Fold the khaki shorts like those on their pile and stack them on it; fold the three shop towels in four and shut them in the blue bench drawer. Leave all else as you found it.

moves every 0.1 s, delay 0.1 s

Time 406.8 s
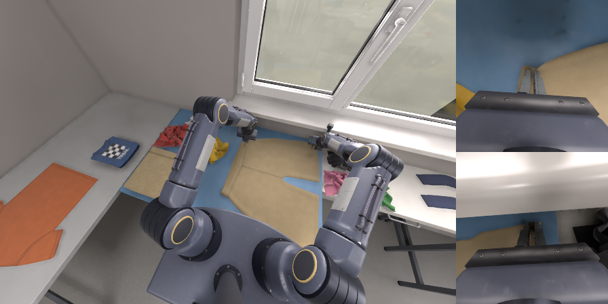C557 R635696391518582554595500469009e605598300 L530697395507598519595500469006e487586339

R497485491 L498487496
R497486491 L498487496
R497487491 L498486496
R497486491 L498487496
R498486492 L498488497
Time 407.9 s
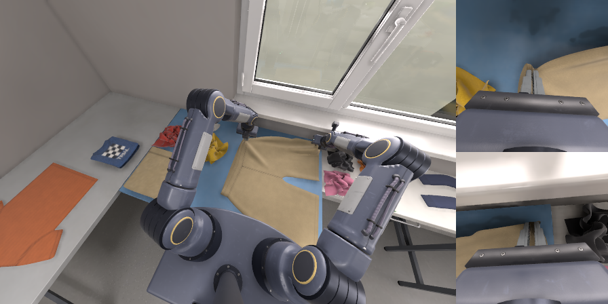C557 R634686385518582555595500469009e604587296 L530688393507598519595500469003e485579337

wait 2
R497489491501500499500 L498494497502500500500
R494479483502500499500 L497490493504500499500e497489495
R493473480503500499500 L497487491505500499500
R493475480503500499500 L497488491504500499500
R493476481503500499500 L497488492504500499500
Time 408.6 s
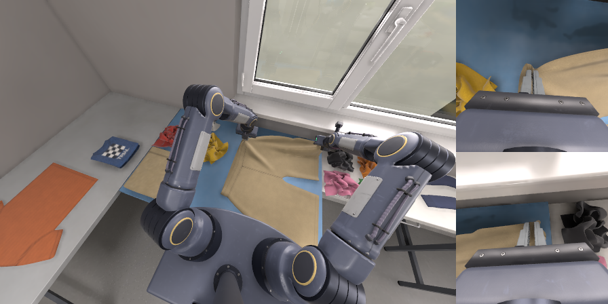C557 R631677378519579558595500469009e603575290 L529683390508596525595500468003e485573333

R493475481503500499500 L496488491504500499500
R493475481503500499500 L496488491504500498500
R493475480503500499500 L496488491504500498500
R493476481503500499500 L497488491504500499500
R494476481503500499500 L497488492504500499500
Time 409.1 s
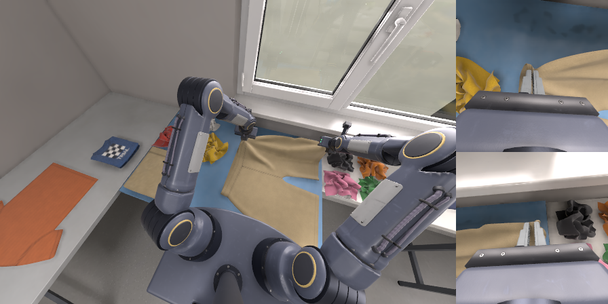C557 R628664367520576562595500469009e599562280 L527677386511594532595500468003e485564327

R493475481503500499500 L497488492504500499500
R493475481503500499500 L496488492504500499500
R493475480503500499500 L496488491504500499500
R493477482503500499500 L497489492504500499500
R496486489502500499500 L498493495503500499500
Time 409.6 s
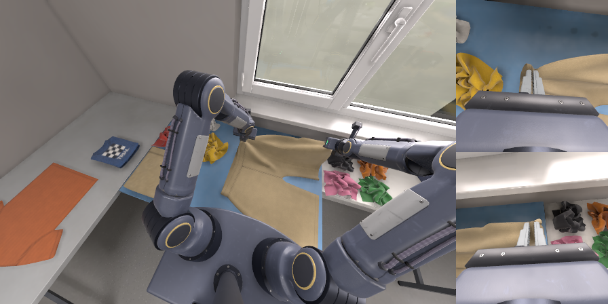C557 R624651358522571567595500469009e595551268 L526671382513591539595500468003e486558320

hold
R499499500
L499500499
hold
B499500500
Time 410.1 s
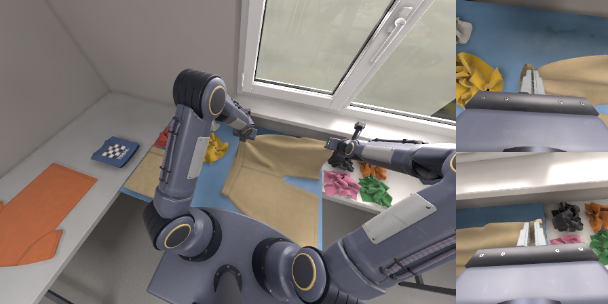C557 R624650357522571567595500469009e595550267 L526671381513591540595500468003e486557319

B493500500
B481500500
B467500500
B455500500
B445500499
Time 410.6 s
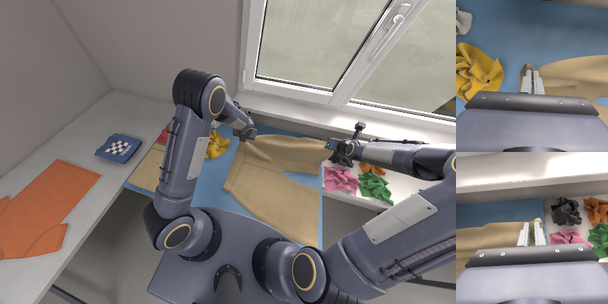C557 R624650356522571567595500469009e594550266 L525671380513591540595500468003e486556317

B441500499
B438500500
R500500500 B438500500
B442500499
B449500499
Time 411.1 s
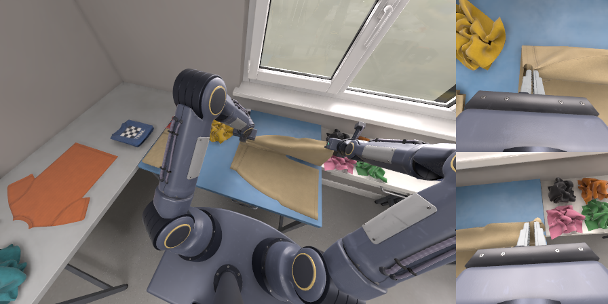C557 R624650357522571567595500469009e595550267 L526671382513591540595500468003e487557319

B460500500
B473500500
B487500500
hold
hold
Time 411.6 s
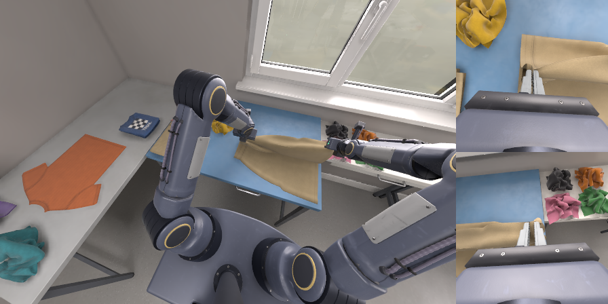C557 R624650357522571567595500469009e595551268 L526671382513591540595500468003e487557319

hold
hold
hold
hold
hold
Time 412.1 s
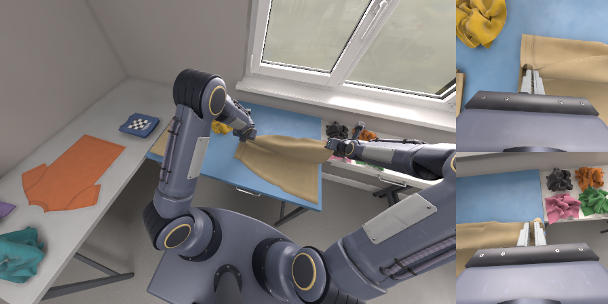C557 R624650357522571567595500469009e595550267 L526671381513591540595500468003e486557319

hold
hold
hold
R496504490 L499503497502500499500
R492510480501500500500 L498506495505500498500
R491512476 L498507493506500498500
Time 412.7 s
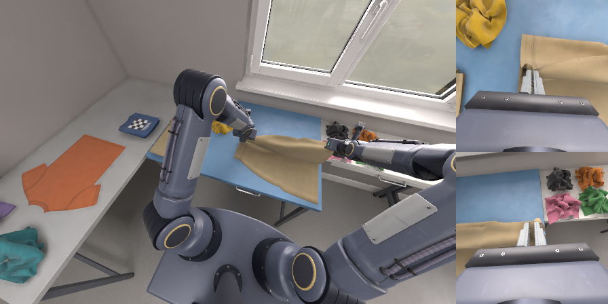C557 R623652354522571567595500469009e594550266 L526672381514590542595500468003e490557317

R492514476501500499500 L498506494506500499500
R492514478501500499500 L498507494505499499500
R492515478 L498507494505499498500
R492514478501500500500 L498508494505500498500
R492515478501500499500 L498508494505500499500
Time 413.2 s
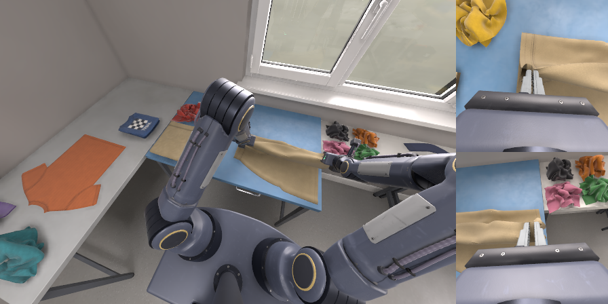C557 R620659343522569568595500469009e594550266 L525676378516585550595500469003e503559309

R492515478501500499500 L497507494505500499500
R491516478502500500500 L497507494505500498500
R492516478502500500500 L497508494504500498500
R492516479 L497508494504499499500e525519486
R492517478501500499500 L497509493504499499500e525520485
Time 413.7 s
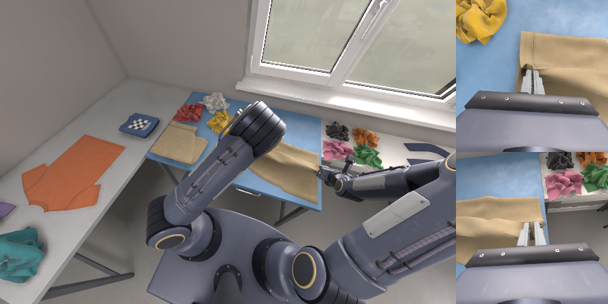C557 R616667332523567570595500469009e597553269 L524680375519580557595500468003e517566301

R492517479 L498508493504500499500e522521486
R493518479502500499500 L497509493504500499500e519520488
R493518480 L496508494504500499500e517520490
R493518480502500499500 L497509494503500498500e516520491
R493518480 L497509494503500498500
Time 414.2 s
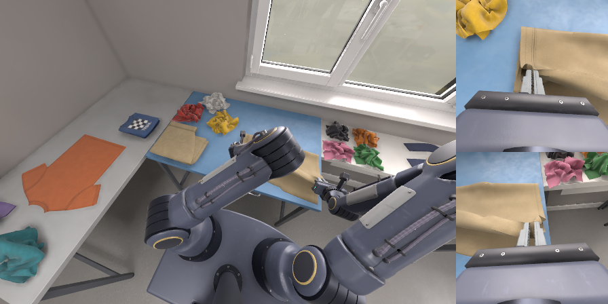C557 R612677321523565572595500469009e603561276 L523685372520576562595501469003e529577294

R493520480502500499500 L497510493503500499500
R493520480502500499500 L496509492503500499500
R493521480502500499500 L496510493503500499500
R493519482502500499500 L497509494503500499500
R496511488 L497505496
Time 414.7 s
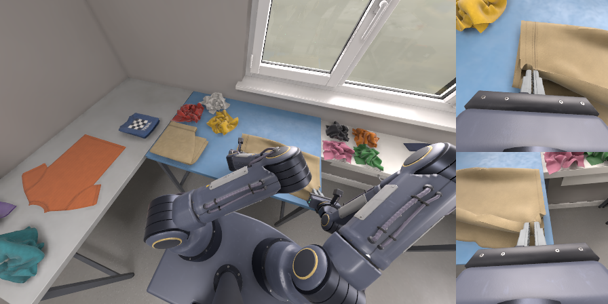C557 R608690310524562575595500469009e614581284 L522691369522571567595500469003e537589288

R498503495 L498501498
hold
hold
hold
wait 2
R499500496 L497501497
